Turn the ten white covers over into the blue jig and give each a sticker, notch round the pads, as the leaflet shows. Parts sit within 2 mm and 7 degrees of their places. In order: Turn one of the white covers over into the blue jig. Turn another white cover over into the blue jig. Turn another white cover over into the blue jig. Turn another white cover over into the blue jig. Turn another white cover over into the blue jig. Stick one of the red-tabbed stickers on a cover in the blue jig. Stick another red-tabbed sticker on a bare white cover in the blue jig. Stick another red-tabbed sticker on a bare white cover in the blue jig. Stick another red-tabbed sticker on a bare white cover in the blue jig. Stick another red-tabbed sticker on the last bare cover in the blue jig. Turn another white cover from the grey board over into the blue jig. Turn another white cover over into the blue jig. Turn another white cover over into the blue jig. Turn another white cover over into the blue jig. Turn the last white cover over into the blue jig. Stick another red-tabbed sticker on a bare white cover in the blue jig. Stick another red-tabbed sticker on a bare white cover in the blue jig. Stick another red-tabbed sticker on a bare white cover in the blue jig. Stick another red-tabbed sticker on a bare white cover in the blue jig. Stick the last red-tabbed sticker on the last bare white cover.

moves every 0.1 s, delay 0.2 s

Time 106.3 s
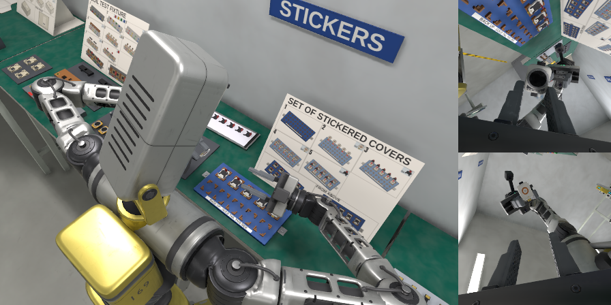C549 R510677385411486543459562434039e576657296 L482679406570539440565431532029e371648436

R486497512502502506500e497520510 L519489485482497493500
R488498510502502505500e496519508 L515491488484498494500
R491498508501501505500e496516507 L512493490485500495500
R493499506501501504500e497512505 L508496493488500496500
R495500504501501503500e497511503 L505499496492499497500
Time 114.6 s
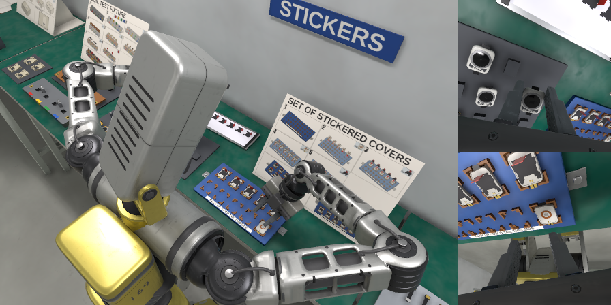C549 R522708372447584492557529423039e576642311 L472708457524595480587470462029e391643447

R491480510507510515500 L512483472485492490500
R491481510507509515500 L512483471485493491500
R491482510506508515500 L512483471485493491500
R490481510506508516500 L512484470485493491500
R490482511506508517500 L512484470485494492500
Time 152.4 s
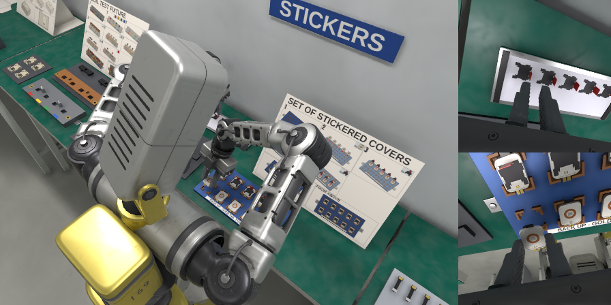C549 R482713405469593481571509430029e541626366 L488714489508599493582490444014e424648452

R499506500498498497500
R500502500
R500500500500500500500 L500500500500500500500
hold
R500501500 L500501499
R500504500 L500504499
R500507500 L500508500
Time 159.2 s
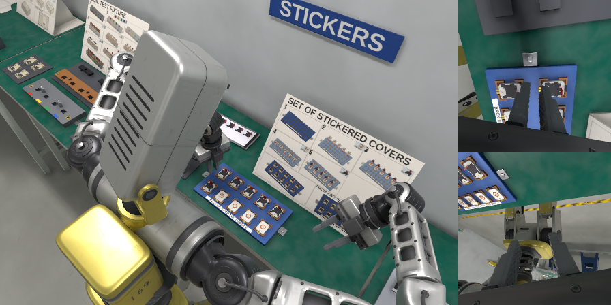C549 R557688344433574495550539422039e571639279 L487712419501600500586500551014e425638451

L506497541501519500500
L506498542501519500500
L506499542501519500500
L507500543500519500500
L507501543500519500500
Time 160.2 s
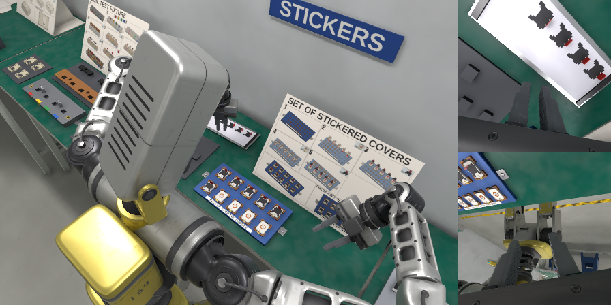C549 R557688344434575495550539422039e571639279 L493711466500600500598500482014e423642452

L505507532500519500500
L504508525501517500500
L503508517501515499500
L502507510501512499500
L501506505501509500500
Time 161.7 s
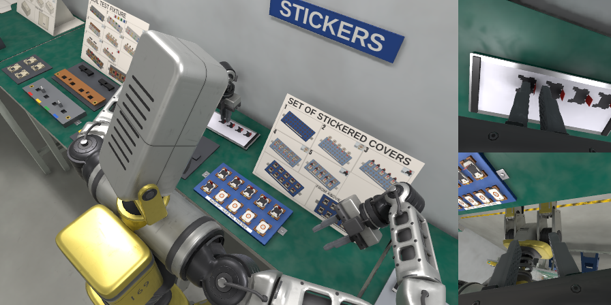C549 R557688344433574495550539422039e571639279 L496720485500600500580500440014e434650451

hold
hold
L501500500500501500486
hold
hold
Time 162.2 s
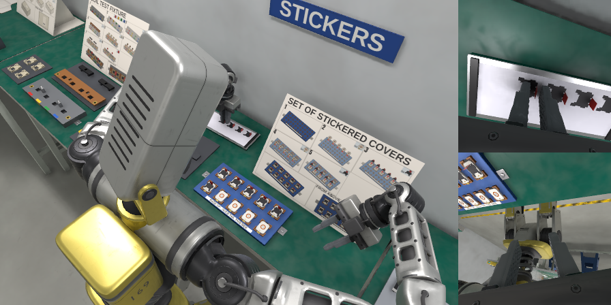C549 R557688344433574495550539422039e571639279 L496722485500600500580500440011e434651451

L499500500
L499499500500499500500
L500493499500497500500e499492501
L500487497500495500500
L500486491500490500500
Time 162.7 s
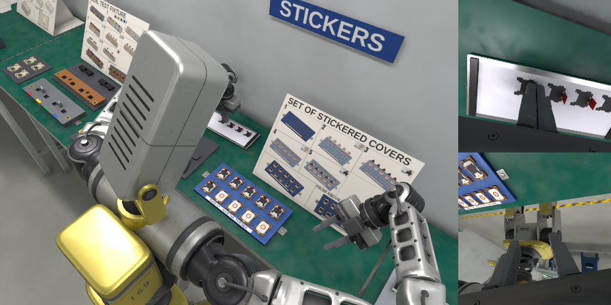C549 R557688345433574495550539422039e571639279 L496721485500600500580500441000e434651451

L500487484500486500500
L500488475500483500500
L500489468500482500500
L499491462500481500500
L499492459499481500500
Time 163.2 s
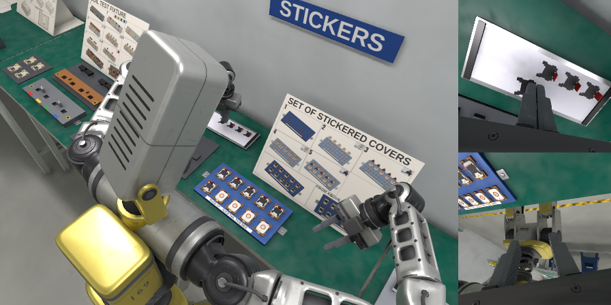C549 R557688344433574495550539422039e571639279 L496714476500600501592500462000e430645451

L500493456499481500500
L500494453499481500500
L500495452499481500500
L499497452499481500500e505490498
L500498452500481500500e507491498
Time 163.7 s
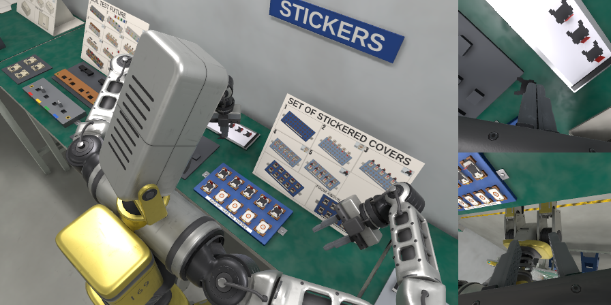C549 R557688344433574495550539422039e571639279 L496710452501600501600499497000e425640452

L500499451499481500500e510495498
L500500452499481500500e514495497
L500501453499481500500
L499503455499481500500
L499504457499481500500
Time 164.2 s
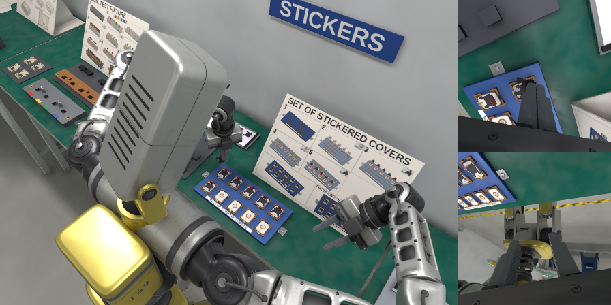C549 R557688344433574495550539422039e571639279 L496709425501600501595499532000e429636450

L500506461500481500500
L500509465500481500500
R500500500500500501500 L500511472499483500500
L500511480499485500500
L500510489500488500500
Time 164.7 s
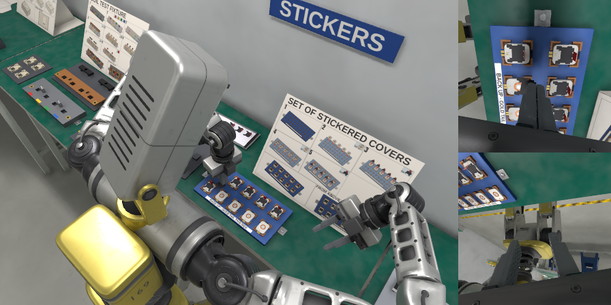C549 R557688344433574495550539423039e571639279 L495713403500600501578499563000e441636447

L500509495500491500500
L500506498
hold
L500500500
hold
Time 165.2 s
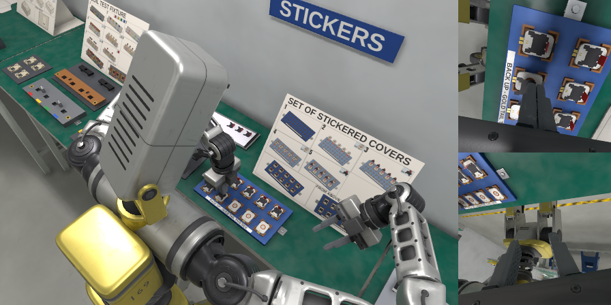C549 R557688345433574495549539422039e571639279 L495717399500600500566500575000e446638446

hold
L500503502
L500507503501500501500
L500507503
L500505501
L500504500
L500504500
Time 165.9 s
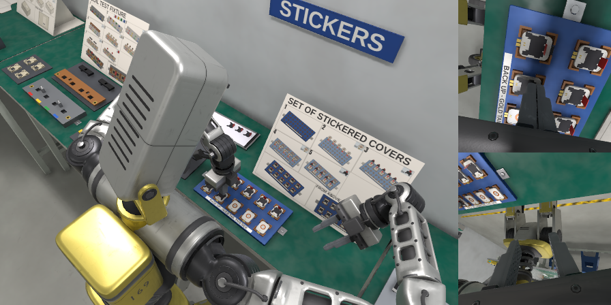C549 R557688344433574495549539422039e571639279 L495719400499600501566500575000e447639446

L500503500
L500503500500500500514e502498499
hold
hold
hold
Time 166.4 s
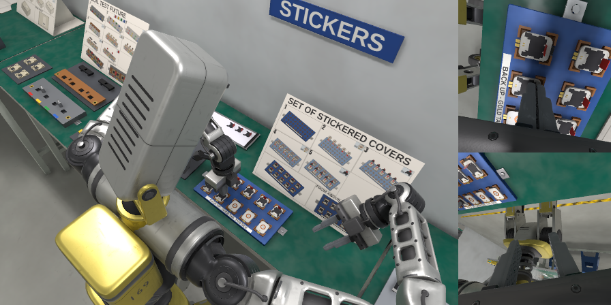C549 R557688344433574495549539422039e571638279 L495720400499600501566500575014e447640446

L500498500
L500491500500501500500
L500484501500503500500
L500484507500509500500
L501487514500514500500
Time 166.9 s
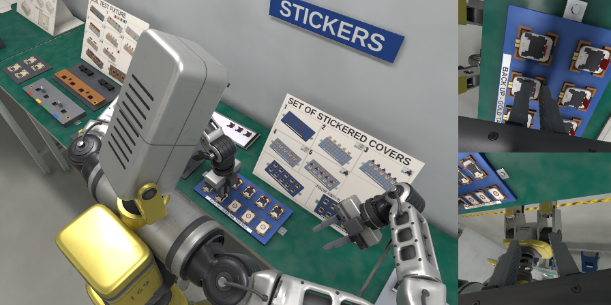C549 R557688344433574495549539422039e571638279 L495719400500600501567500575014e447639446

L503490522499517500500
L503493529500519500500
L503494534500519500500
L504495538500519500500
L505496541500519500500
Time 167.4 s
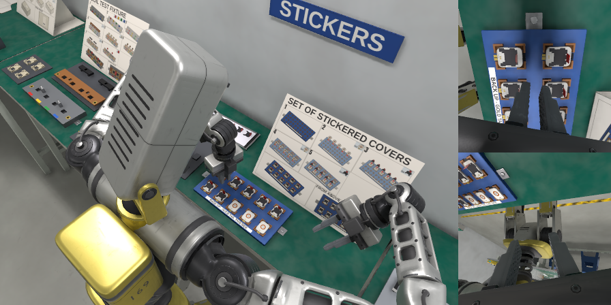C549 R557688344433574495549539422039e571638279 L496712409500600501584500555014e440636448

L505497542500519501500
L505498544500519500500
L505499545500519500500
L505500545501519500500
L505501545501519500500
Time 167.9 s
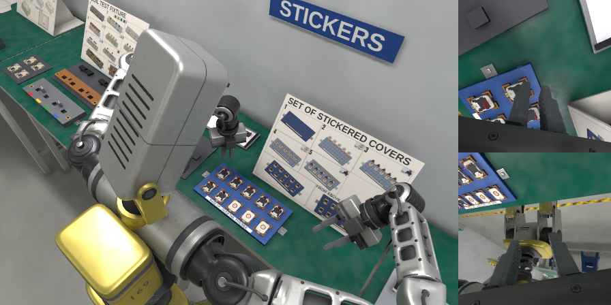C549 R557688344433574495549539422039e571638279 L499710432500600500598500521014e431638450

L505502544500519500500
L505503543500520500500
L505503542501520499500
L505504540501519499500
L504506537500519500500
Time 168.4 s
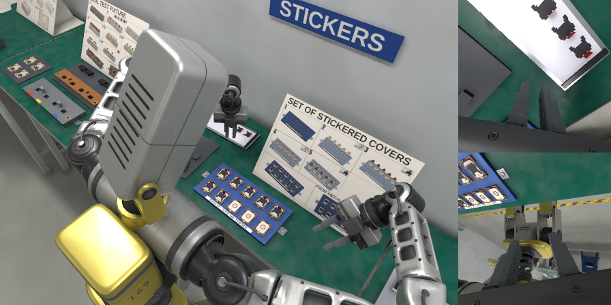C549 R557688345433574495549539422039e571638279 L501711457499600500599501485014e431641451

L504508532500519500500
L503508526501518500500
L502508518501516500500
L502507511501512500500
L501506505501508500500
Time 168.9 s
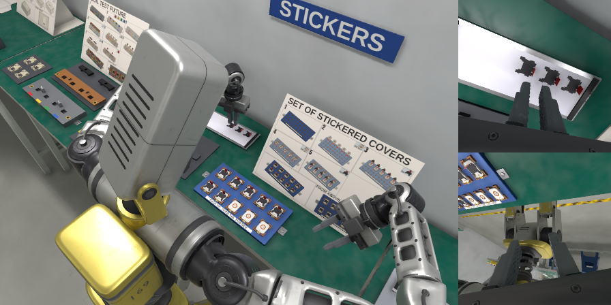C549 R557688345433574495549539422039e571638279 L503714476500600499587500451014e437646450

L500503502500505500500
hold
hold
L501504499
L500508499
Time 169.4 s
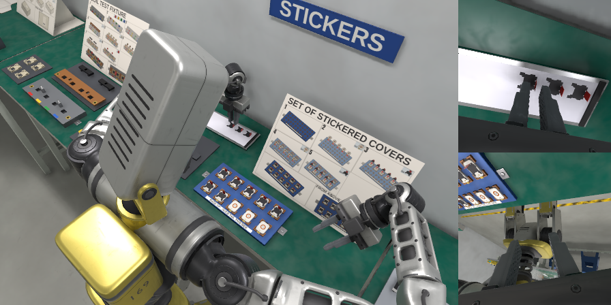C549 R557688344433574495549539422039e571638279 L504717479500600500580500439014e439648449

L500509500
L500508500501501499500
L500507500
L500504500500500500500
L500502500
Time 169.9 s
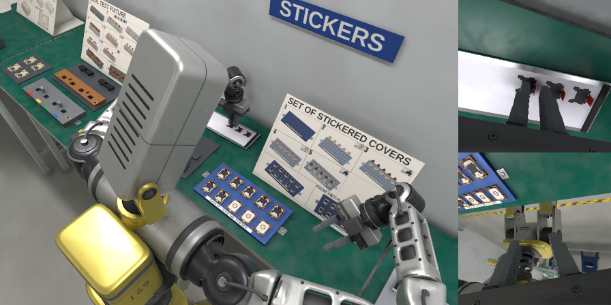C549 R557688345433574495549539422039e571638279 L504720479500600500579500439014e439650449

hold
L500500500500500500486
hold
hold
hold
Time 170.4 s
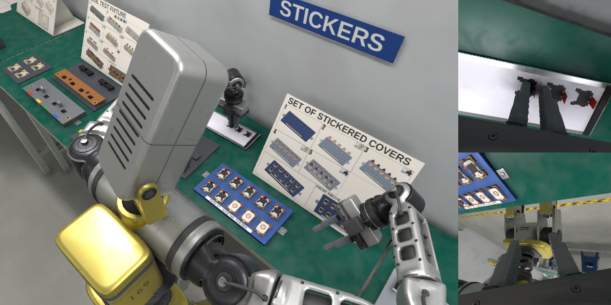C549 R557688344433574495549539422039e571638279 L504722479500600500579500439009e439651449

L500499500
L500493500500497500500
L500487498500494500500
Re500501500 L500485491500490500500e495487501
L500487482500486500500
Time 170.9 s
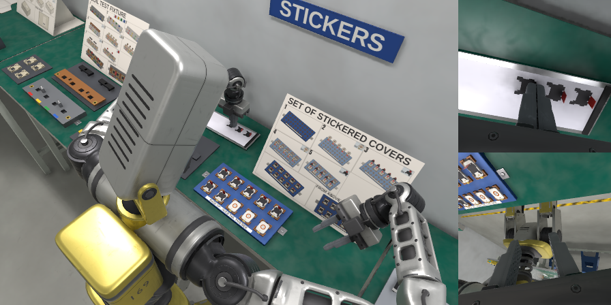C549 R557688345433574495549539422039e571638279 L504720479500600500580500441000e439650449

L500488474499483500500
L501489467499482500500
L501491461500481500500
L501492457500481500500
L501493454499481500500
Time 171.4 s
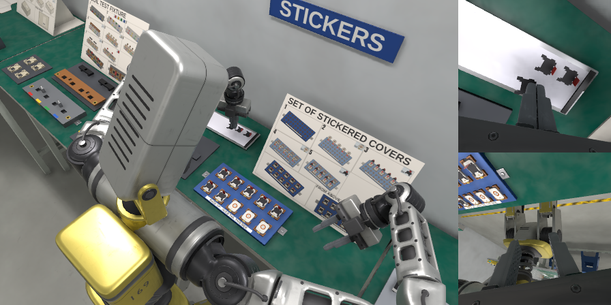C549 R557688345433574495549539422039e571639279 L504713467500600500593500464000e435644450

L501494453499481500500
L501495451499481500500
L501496450500481500500e509489496
L501498449500481500500e513489495
L501499450499481500500
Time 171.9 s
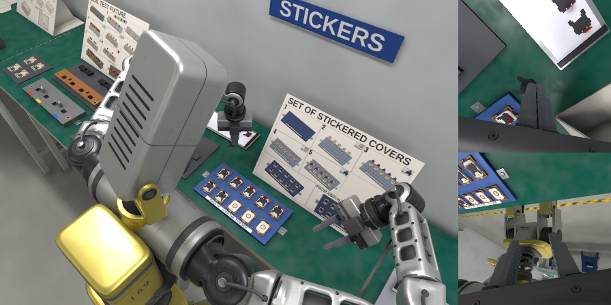C549 R557688344433574495549539422039e571639279 L505710442501600500600499500000e434639450

L502500451499481500500
R500500500 L502501451499481500500
L501503453499481500500
L501505456499480500500
L501507460500480500500
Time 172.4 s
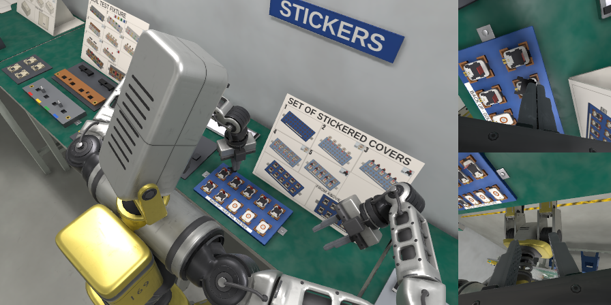C549 R557688344433574495550539422039e571639279 L506709414500600501594499535000e444635446

L501508464500481500500e523497487
L500510471499483500500e519500489
L500511479499485500500
L500511488500488500500
L500509495500491500500
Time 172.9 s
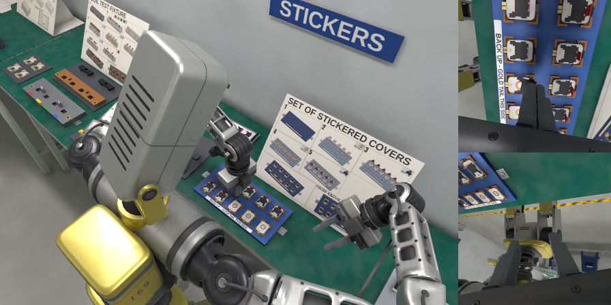C549 R557687344433574495550539422039e571639279 L506713393500600501575499566000e456634440

L500505498
hold
hold
L501504501
L501508502
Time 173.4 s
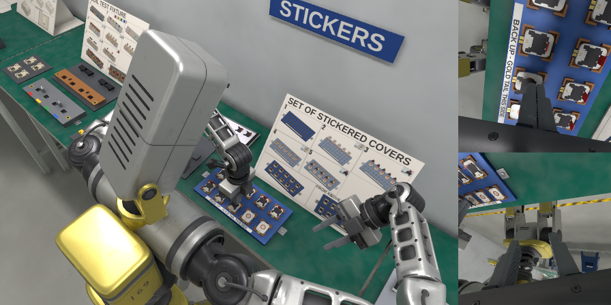C549 R557687345433574495550539422039e571639279 L506717390500600500566500575000e459636439

L501508502
L501505501
L500504500
L500503500
L500503500
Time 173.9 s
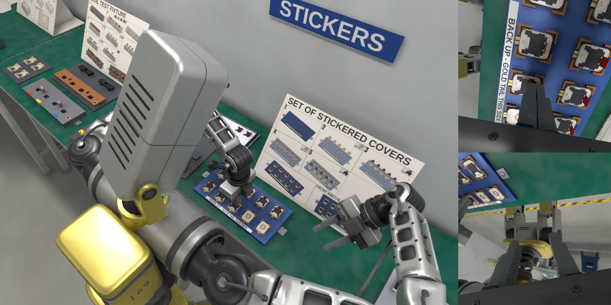C549 R557687344433574495549539422039e571639279 L507720390500600500566500575000e460638439

L500503500500500500514
hold
hold
hold
L500498500
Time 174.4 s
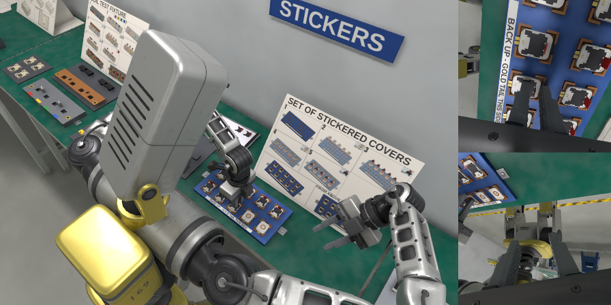C549 R557688344433574495549539422039e571639279 L507721390500600500566500575014e460639439

L500491500500501500500
L500484501500503500500
L500484507500509500500
L501488514500515500500
L501491523500517500500
